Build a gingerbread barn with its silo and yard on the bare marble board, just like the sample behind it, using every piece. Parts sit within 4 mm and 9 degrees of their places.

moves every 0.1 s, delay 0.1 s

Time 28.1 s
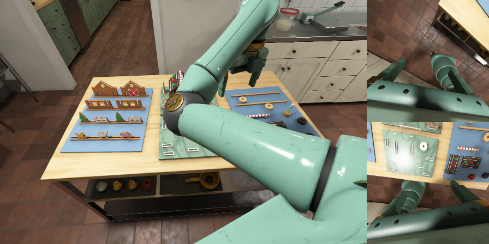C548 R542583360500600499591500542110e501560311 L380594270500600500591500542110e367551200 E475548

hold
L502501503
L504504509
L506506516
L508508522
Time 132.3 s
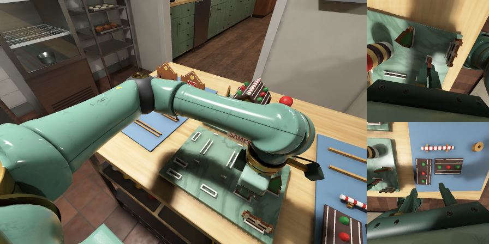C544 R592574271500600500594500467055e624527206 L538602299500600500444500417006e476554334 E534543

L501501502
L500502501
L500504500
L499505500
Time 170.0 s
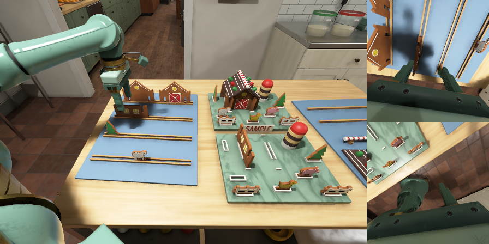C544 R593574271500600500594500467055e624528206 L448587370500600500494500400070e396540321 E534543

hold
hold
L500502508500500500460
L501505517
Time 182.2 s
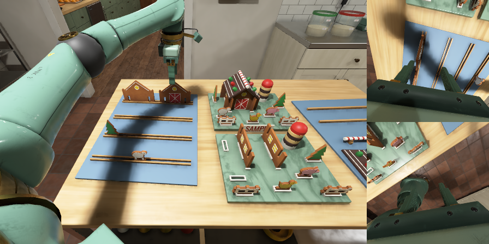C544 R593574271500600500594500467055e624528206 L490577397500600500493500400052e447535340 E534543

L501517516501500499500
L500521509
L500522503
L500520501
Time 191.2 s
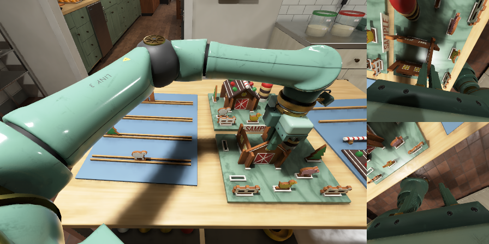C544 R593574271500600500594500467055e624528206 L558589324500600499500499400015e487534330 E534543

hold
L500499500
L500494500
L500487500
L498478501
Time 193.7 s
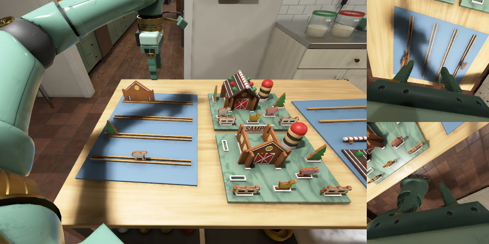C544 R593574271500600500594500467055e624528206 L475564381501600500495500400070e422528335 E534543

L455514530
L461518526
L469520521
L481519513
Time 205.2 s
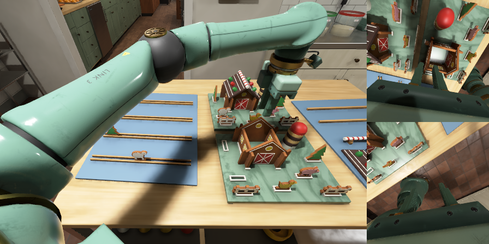C544 R593574271500600500594500467055e624528206 L558576346500600500500500400023e489530328 E534543

hold
hold
B500499501
B501496508
B503490520
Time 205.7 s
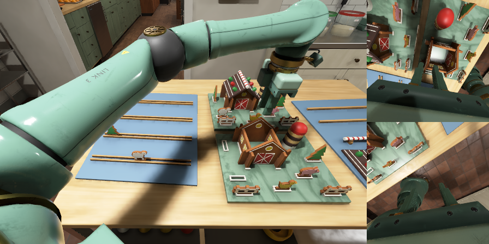C544 R593574271500600500594500467055e624528206 L558576346500600500500500400023e489530328 E534543

B506483533
B508477545
B510471556
B512467565
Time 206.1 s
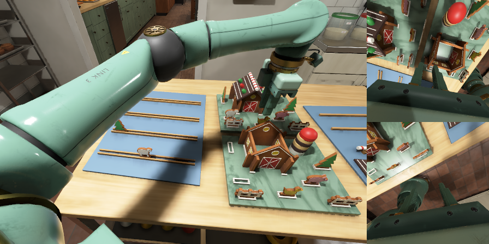C544 R593574271500600500594500467055e624528206 L558576346500600500500500400023e489530328 E534543

B513464570
B513463574
B513462574
B513463573
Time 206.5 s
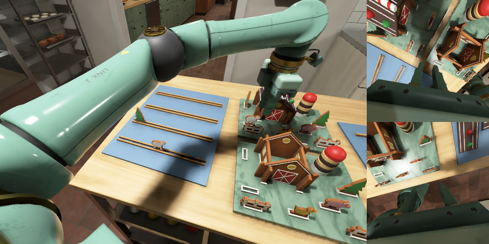C544 R593574271500600500594500467055e623528206 L558576346500600500500500400023e488530328 E534543

B513465569
B511468561
B509474551
B507479541
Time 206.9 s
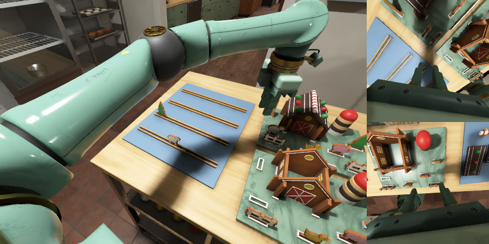C544 R593574271500600500594500467055e623528206 L558576346500600500500500400023e488530328 E534543

B505486528
B503492515
hold
hold
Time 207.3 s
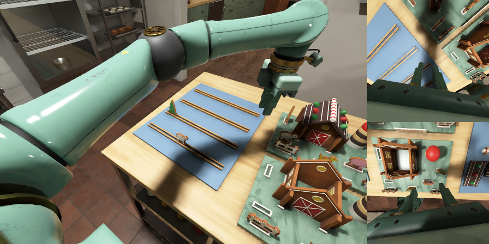C544 R593574271500600500594500467055e623528206 L558576346500600500500500400023e488530328 E534543

hold
hold
L499500500
L492500498500502500500
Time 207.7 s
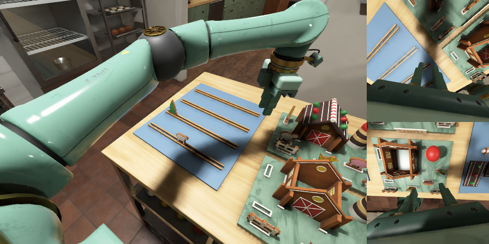C544 R593574271500600500594500467055e624528206 L558576346500600500500500400023e489530328 E534543

L483500497500505500500
L472501496500508500500
L462503495499511500540
L453504494499513500540
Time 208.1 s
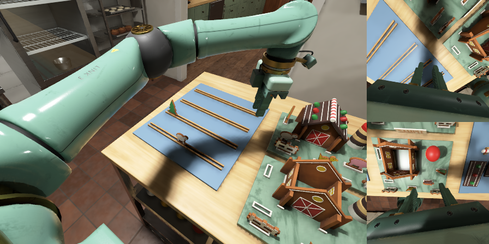C544 R593574271500600500594500467055e624528206 L551576345500600501493501400023e480530333 E534543

L447505493499515501540
L445506492499516501510
L445507492499516501500
L446508492499516501500
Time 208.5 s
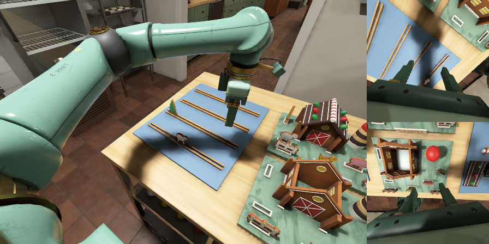C544 R593574271500600500594500467055e624528206 L530579343501600501472501404070e458533339 E534543

L446510492499516501500
L448512493499515501500
L451514493499514501500
L460516494499512501500
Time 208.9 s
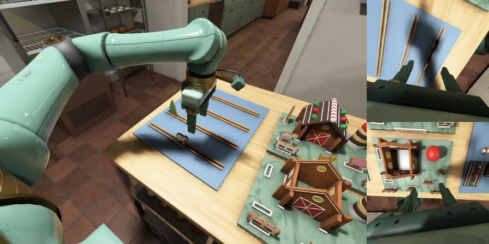C544 R593574271500600500594500467055e624528206 L507583340501600501450501413070e435537339 E534543

L470516496499509501500
L482515497500505501500
L491512498500502500500
L496507499
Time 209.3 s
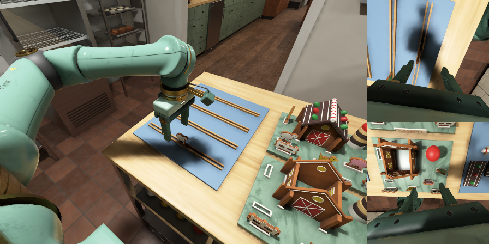C544 R593574271500600500594500467055e624528206 L493591338500600500439501421070e421543336 E534543

hold
hold
hold
L506502507500500500460
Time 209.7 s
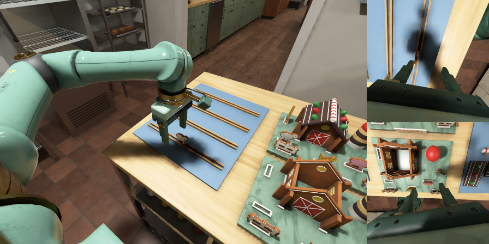C544 R593574271500600500594500467055e624528206 L493592338501600500439500421070e420543335 E534543

L511505515
L512512517
L510517514
L506520508
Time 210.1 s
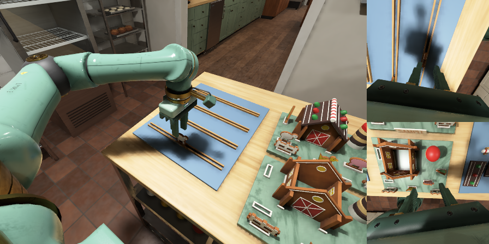C544 R593574271500600500594500467055e624528206 L497596344500600500439500421030e424545337 E534543

L502522502
L500521500
L500516500
L500509500
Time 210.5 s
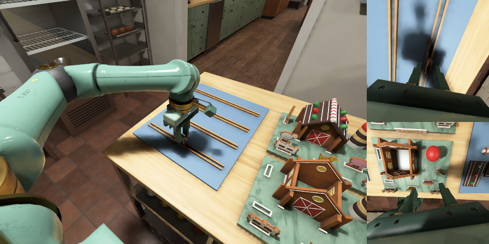C544 R593574271500600500594500467055e624528206 L498605346500600500439500421030e426550337 E534543

hold
hold
L499499499500500500477
hold
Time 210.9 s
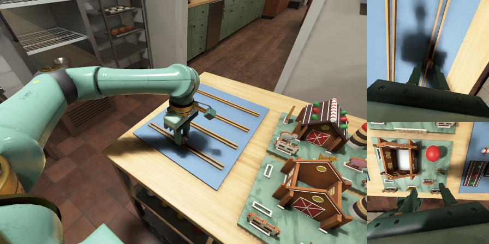C544 R593574271500600500594500467055e624528206 L498606346500600500439500421029e426551337 E534543

hold
L500499500500500500497
hold
hold
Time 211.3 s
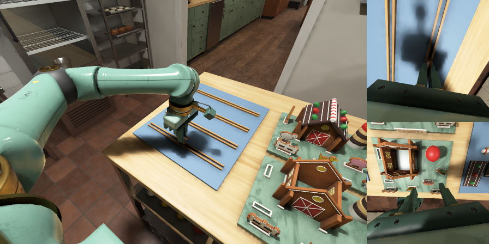C544 R593574271500600500594500467055e624528206 L498606346500600500439500421006e426551337 E534543

L500500499500500500506
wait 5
E493500
E472501
E441503
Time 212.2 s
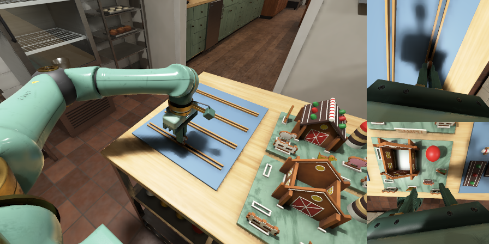C544 R592574273500600500595500469055e624528208 L496606346500600500440500420006e425551335 E533543

E407504
E379506
E361506
E356506
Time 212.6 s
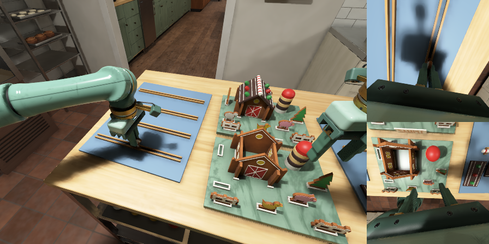C545 R562574311500600500599500516055e620527269 L443606332500600500484500401006e384551289 E506544

E365506
E386505
E417504
hold
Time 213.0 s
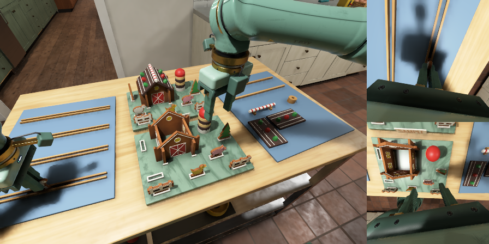C546 R516573331500600500580500560055e588527321 L402606294500600500532500405006e370550229 E478545

hold
hold
hold
hold
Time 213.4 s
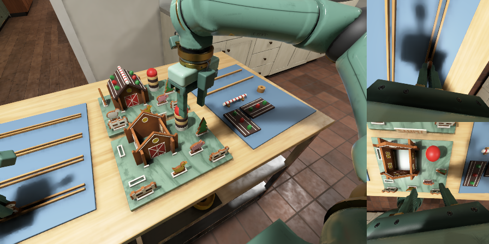C546 R505573333500600500572500569055e577527331 L396605283500600500542500409006e371550215 E472546

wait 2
L500491500
L502481500
L509474502
L519470504
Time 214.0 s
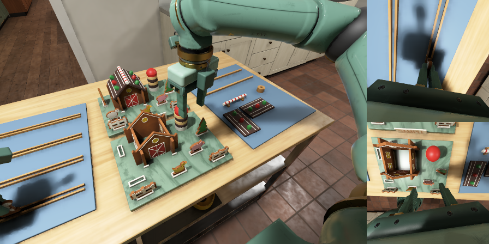C546 R505573333500600500572500569055e577527331 L397600283500600500542500409006e371547216 E472546

L533472508500499500500
L545477512
L553484515500499500500
L556490515500499500500
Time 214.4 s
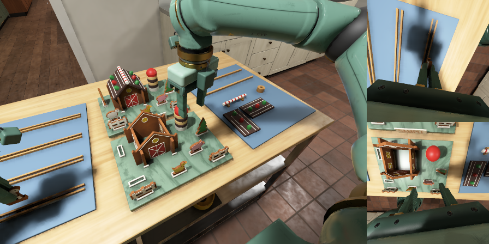C546 R505573333500600500572500569055e577527331 L409590286500600501543501410006e373541224 E472546

L558495514500499500500
L557498514500499499500
L556502515500499499500e529500542
L557505515500498499500e533503542
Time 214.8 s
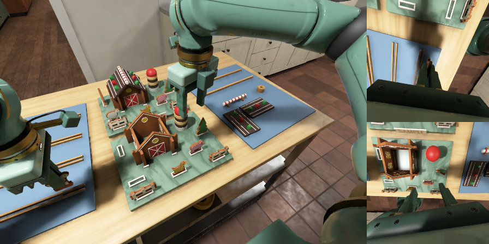C546 R505573333500600500572500569055e577527331 L434588293499600500544500410006e382537243 E472546

L555509514
L552512514501499499500
L543515511
L533517508
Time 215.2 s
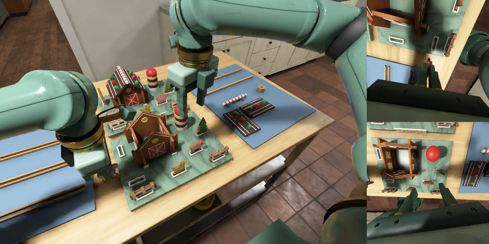C546 R505573333500600500572500569055e577527330 L458591299500600499547499412006e398537260 E472546

L520517505
L509514503
L502509501
hold
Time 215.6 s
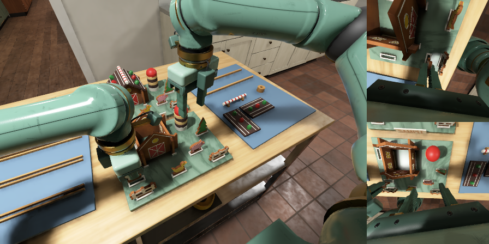C546 R505573333500600500572500569055e577527330 L468598302500600500547500412006e405542266 E472546

L500500499
hold
hold
L501502500
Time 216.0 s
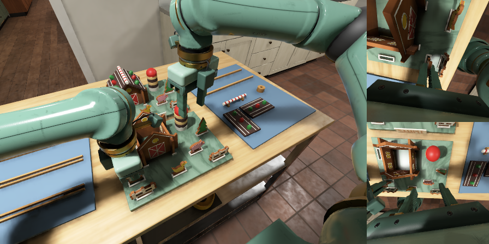C546 R505573333500600500572500569055e577527330 L468599302500600500547500412006e405543266 E472546

L501504500501499501500
L501505500
L501504500
L501503500
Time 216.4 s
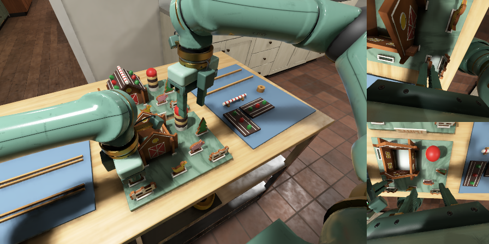C546 R505573333500600500572500569055e577527330 L468601302499600501547501412006e406544266 E472546

L500503501
hold
L499504502
L499504503
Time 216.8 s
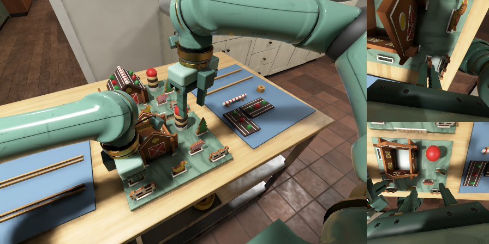C546 R505573333500600500572500569055e577527331 L468601302499600500547501412006e406544266 E472546

L500500500500500500500
hold
hold
hold
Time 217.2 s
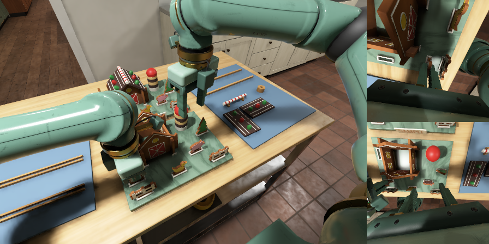C546 R505573333500600500572500569055e577527330 L468601302499600500547501412006e406544266 E472546

hold
hold
L500497500
L500494501
hold
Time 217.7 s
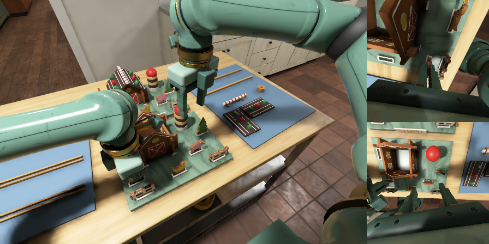C546 R505573333500600500572500569055e577527330 L468600302499600500547500412006e406544266 E472546

hold
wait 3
L501501498
L501502497
L501503498
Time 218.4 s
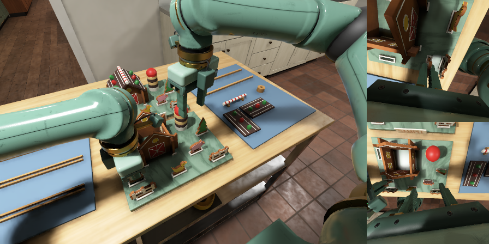C546 R505573333500600500572500569055e577527330 L468600302499600500547501412006e406543266 E472546

L500503500
hold
L499502501
L499502502
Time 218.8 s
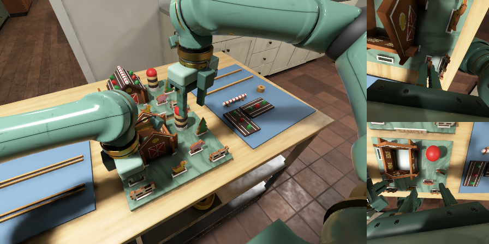C546 R505573333500600500572500569055e577527331 L468601302500600500547500412006e406544266 E472546

L498503503
L499504501
L500506500
L500507500
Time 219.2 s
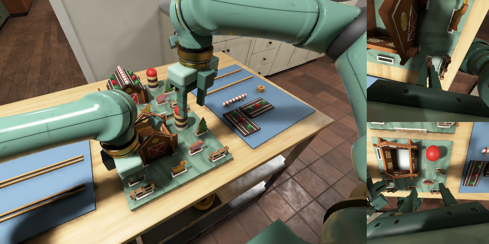C546 R505573333500600500572500569055e577527331 L468601303500600500547500412006e406544266 E472546

L500500501
L500499501
hold
hold
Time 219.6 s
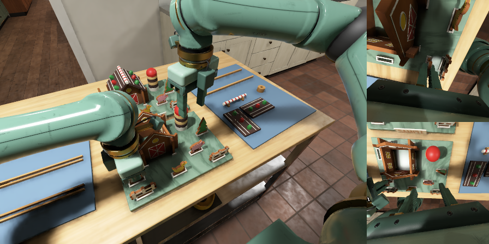C546 R505573333500600500572500569055e577527330 L468602302499600499547500412006e406544266 E472546

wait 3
L500499500
L501500500
L501500499
hold
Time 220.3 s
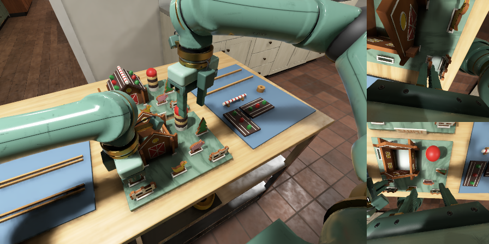C546 R505573333500600500572500569055e577527331 L468601302499600500547501412006e406544266 E472546

L501500498
L501501499
L500503500
L500504501
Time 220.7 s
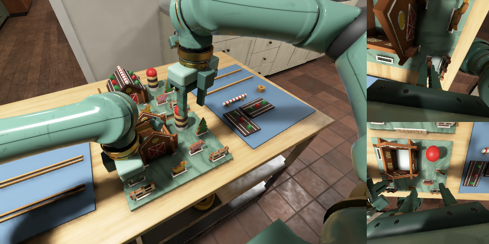C546 R505573333500600500572500569055e577527330 L468602302499600500547501412006e406544266 E472546

L500504501
L501503500
hold
hold
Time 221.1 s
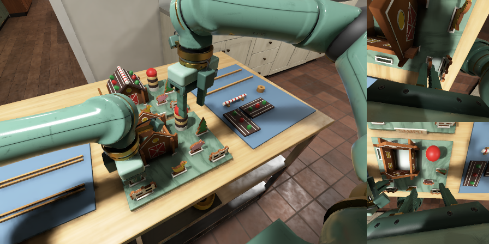C546 R505573333500600500572500569055e577527331 L468603303499600500547501412006e406545266 E472546

L500500500
hold
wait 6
R508501504499501499500 L500500500500500500517
R517502511 L500499500
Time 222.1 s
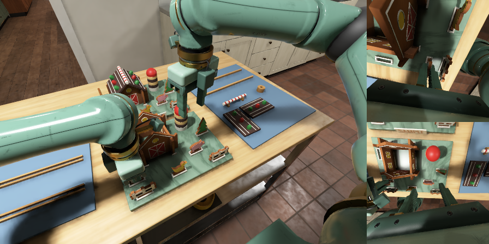C546 R505573333500600500572500569055e577527331 L468603302499600500547500412006e406545266 E472546

R528503518497502498500 L501494499
R537505524496504496496 L501486499
R545507529496504495500 L500475500
R549509532495504495496 L500465500500500501500
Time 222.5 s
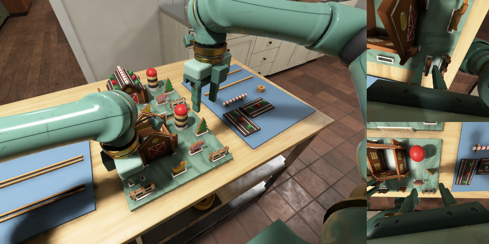C546 R519575342504600495575500566051e588529327 L468599302500600500547500412023e406540266 E472546

R550510532495505495500 L500457500
R550511532495505495496 L501455500
R550513532495505495500 L500459500
R549515532495504496496 L500468500499499500500
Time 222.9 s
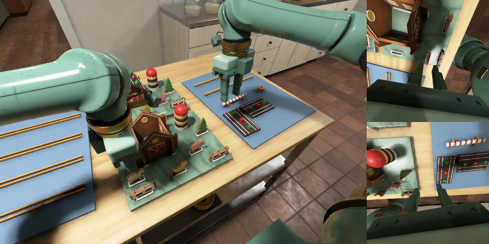C546 R538579354509599487579501561043e594532323 L468583302499600501547501412023e406529266 E472546

R549517532495504496500 L500476500
R548519532495504495496 L500484500e501493499
R545522530496504495500 L500492499e500500500
R541526528496504496497 Le500500500
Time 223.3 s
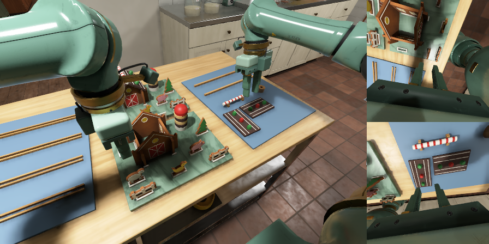C546 R559586368513596477583502556035e596535323 L468571302499600500548500412023e407521265 E472546

R534528522497503497500
R524528516499502497500
R513523509500501498500
R505517504
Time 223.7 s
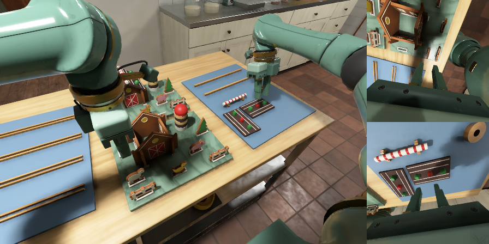C546 R574598377516594471586501551032e591541326 L468571302499600500548500412023e407521265 E472546

R501509502
hold
hold
hold
